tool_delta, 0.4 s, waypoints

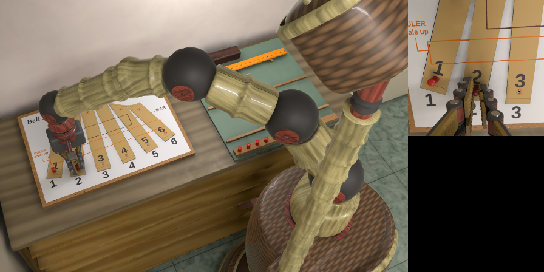R -345 1250 755, 0 100 0, 92 0 40, 8. Base. Camera 1291, 2 82 57, 100 -3 0

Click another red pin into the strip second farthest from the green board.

R501500500500500500511 B500500500
